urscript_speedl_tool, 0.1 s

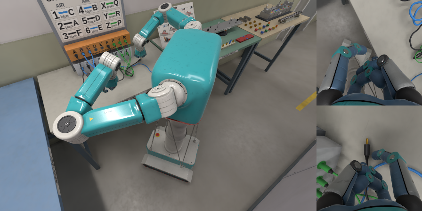R -130 698 1050, -7 87 49, 15 49 -86, 0, tips 0 18 95, 15 0 123, 0 -16 67, -15 0 123. L -254 580 575, -29 93 22, -75 -36 56, 0, tips 0 -18 95, 15 0 123, 0 16 67, -15 0 123. Base. Camera 1597, 1 78 62, 100 -1 0

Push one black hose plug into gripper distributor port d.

speedl(in_tool([-0.056, 0.022, 0.006, -0.13, 0.43, 0.82]), a=5) # right
rq_move(255) # right
set_thumb([0.000, 0.000, 0.000]) # right
set_index([0.000, 0.000, 0.000]) # right
set_middle([0.000, 0.000, 0.000]) # right
set_ring([0.000, 0.000, 0.000]) # right
speedl(in_tool([0.003, -0.001, 0.000, 0.00, 0.00, 0.00]), a=5) # left
rq_move(255) # left
set_thumb([0.000, 0.000, 0.000]) # left
set_index([0.000, 0.000, 0.000]) # left
set_middle([0.000, 0.000, 0.000]) # left
set_ring([0.000, 0.000, 0.000]) # left
set_base([0.000, 0.000, 0.00])
